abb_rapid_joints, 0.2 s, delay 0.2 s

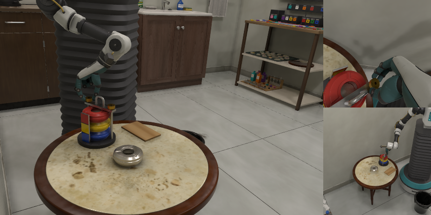R joints -18 32 92 23 -108 167, 138 -474 656, 0 0 -100, -97 -26 0, 20, tips 15 29 125, 24 64 125, 6 64 125, -10 42 57, -22 41 51. Torso joints 346. Base. Camera 582 -1371 1030, -17 91 -38, 98 21 6
MoveAbsJ [-18.1,32.4,92.3,23.2,-107.6,166.6], vmax, fine, tool0;
g_MoveTo 19.5;
Set_thumb [15.0,29.2,124.6];
Set_index [24.1,63.6,125.1];
Set_middle [6.1,63.9,125.3];
Set_ring [-10.0,41.7,56.6];
Set_little [-21.7,41.4,51.3];
Set_torso [345.8];
Set_base [0.0,0.0,0.0];

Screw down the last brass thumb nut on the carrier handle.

MoveAbsJ [-23.2,28.1,96.1,5.3,-100.3,145.2], vmax, fine, tool0;
g_MoveTo 26.6;
Set_thumb [14.7,25.6,124.7];
Set_index [23.8,67.7,125.3];
Set_middle [6.1,67.0,125.4];
Set_ring [-9.6,42.1,57.0];
Set_little [-21.1,40.7,52.0];
Set_base [0.0,-0.1,0.0];
